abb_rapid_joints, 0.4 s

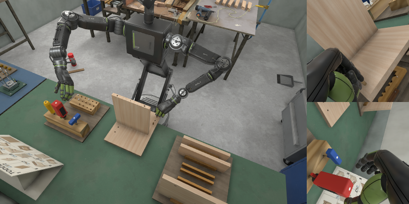R joints 113 43 -117 80 116 -32 -71, 658 -208 1066, 67 -15 -73, 14 99 -8, 68, tips 15 5 125, 21 88 125, 4 88 125, -13 89 121, -28 90 109. L joints 42 85 -81 123 -1 -9 75, 394 260 844, 26 -24 -93, -81 47 -35, 0, tips 21 -44 80, 17 -48 124, 6 -43 75, -10 -40 67, -22 -39 59. Torso joints 414. Base. Camera 1030 462 1778, -60 -23 -77, -41 91 6
T_ROB_R: MoveAbsJ [112.9,42.7,-117.1,80.2,116.4,-31.8,-71.3], vmax, fine, tool0;
T_ROB_R: g_MoveTo 67.9;
T_ROB_R: Set_thumb [15.0,5.3,124.7];
T_ROB_R: Set_index [21.4,88.0,125.5];
T_ROB_R: Set_middle [3.9,88.4,125.5];
T_ROB_R: Set_ring [-12.5,88.8,121.3];
T_ROB_R: Set_little [-27.9,90.3,108.9];
T_ROB_L: MoveAbsJ [42.2,84.7,-80.7,122.6,-1.0,-9.2,74.9], vmax, fine, tool0;
T_ROB_L: g_MoveTo 0.0;
T_ROB_L: Set_thumb [20.8,-44.2,80.5];
T_ROB_L: Set_index [17.2,-48.3,124.4];
T_ROB_L: Set_middle [6.3,-43.5,74.5];
T_ROB_L: Set_ring [-10.0,-40.4,66.5];
T_ROB_L: Set_little [-21.8,-39.2,59.4];
Set_torso [414.4];
Set_base [0.0,0.0,0.0];

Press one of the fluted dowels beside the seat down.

T_ROB_R: MoveAbsJ [112.9,42.6,-117.0,80.0,116.5,-32.0,-71.4], vmax, fine, tool0;
T_ROB_R: g_MoveTo 67.8;
T_ROB_R: Set_thumb [15.7,4.6,124.8];
T_ROB_R: Set_index [21.4,87.9,125.5];
T_ROB_R: Set_middle [3.9,88.7,125.5];
T_ROB_R: Set_ring [-12.5,88.9,121.3];
T_ROB_R: Set_little [-28.0,91.0,108.9];
T_ROB_L: MoveAbsJ [45.7,84.5,-84.0,122.4,4.5,-9.7,70.0], vmax, fine, tool0;
T_ROB_L: Set_thumb [21.5,-43.9,80.4];
T_ROB_L: Set_index [17.2,-46.8,124.5];
T_ROB_L: Set_middle [6.2,-43.6,74.2];
T_ROB_L: Set_ring [-10.1,-40.4,67.2];
T_ROB_L: Set_little [-21.7,-39.2,59.3];
Set_base [0.0,-0.2,0.0];
